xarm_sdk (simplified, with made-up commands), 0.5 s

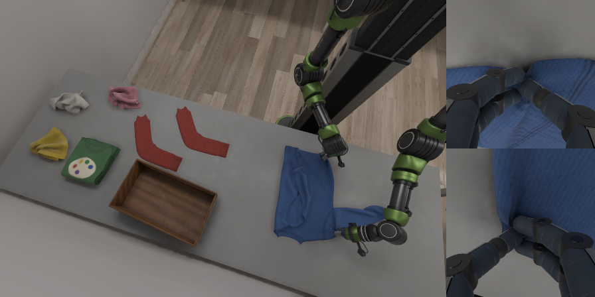R 298 13 806, 0 0 -100, 57 -82 0, 0, tips 0 -7 144, 12 2 146, -12 0 145. L 633 154 806, 0 0 -100, 45 -89 0, 0, tips 0 7 146, 12 -5 148, -12 -5 147. Base. Camera 796 -367 1835, -32 -12 -94, -37 93 1
right.set_servo_cartesian([297.6, 13.3, 805.8, 180.0, 0.0, 34.9])
right.set_gripper_position(0)
right.move_thumb(0.0, -6.8, 144.1)
right.move_index(11.5, 1.9, 146.1)
right.move_middle(-11.5, 0.2, 144.5)
left.set_servo_cartesian([633.0, 153.5, 806.3, -179.8, -0.2, 27.0])
left.set_gripper_position(0)
left.move_thumb(0.0, 7.0, 145.5)
left.move_index(11.5, -5.4, 147.5)
left.move_middle(-11.5, -5.5, 146.8)
base.move(0.0, 0.0, 0.0)

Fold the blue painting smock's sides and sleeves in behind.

right.set_servo_cartesian([297.2, 31.1, 806.9, 179.9, -0.1, 33.6])
right.set_gripper_position(3)
right.move_thumb(0.0, 16.0, 130.4)
right.move_index(11.5, -18.0, 134.9)
right.move_middle(-11.5, -15.7, 135.3)
left.set_servo_cartesian([632.8, 153.7, 809.6, -179.8, -0.1, 25.7])
left.move_thumb(0.0, -19.7, 129.4)
left.move_index(11.5, 17.4, 135.3)
left.move_middle(-11.5, 15.9, 135.7)
